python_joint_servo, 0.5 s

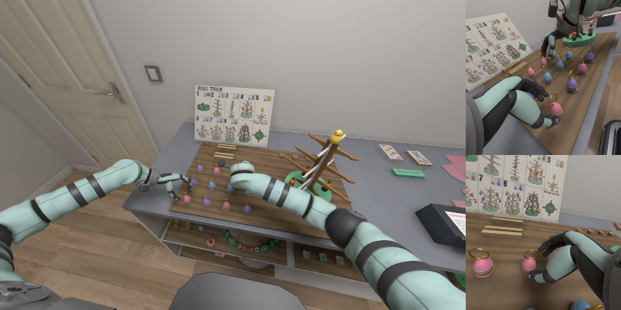R joints 57 11 -61 81 35 -92 143, 543 74 52, 26 43 -87, 86 -51 0, 40, tips 13 13 105, 20 65 105, 6 65 105. L joints 17 70 -30 105 117 -53 4, 402 266 53, -26 -43 -87, -86 52 0, 40, tips 13 -13 105, 20 -66 105, 6 -66 105. Torso joints 300. Base. Head 10 41. Camera 113 16 582, 70 12 -70, 17 -99 -1
right.servo_j([0.991, 0.188, -1.059, 1.408, 0.605, -1.612, 2.499])
right.gripper.move(0.040)
right.move_thumb(0.013, 0.013, 0.105)
right.move_index(0.020, 0.065, 0.105)
right.move_middle(0.006, 0.065, 0.105)
left.servo_j([0.302, 1.223, -0.523, 1.832, 2.040, -0.919, 0.078])
left.gripper.move(0.040)
left.move_thumb(0.013, -0.013, 0.105)
left.move_index(0.020, -0.066, 0.105)
left.move_middle(0.006, -0.066, 0.105)
torso.move(0.300)
base.move(0.000, 0.000, 0.000)
head.move(0.167, 0.709)

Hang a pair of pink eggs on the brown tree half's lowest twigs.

right.servo_j([1.002, 0.131, -1.092, 1.282, 0.551, -1.516, 2.490])
right.gripper.move(0.026)
right.move_thumb(0.013, 0.020, 0.105)
right.move_index(0.020, 0.058, 0.105)
right.move_middle(0.006, 0.059, 0.105)
left.servo_j([0.282, 1.178, -0.552, 1.828, 1.969, -0.879, 0.071])
left.gripper.move(0.023)
left.move_thumb(0.013, -0.022, 0.105)
left.move_index(0.020, -0.058, 0.105)
left.move_middle(0.006, -0.057, 0.105)
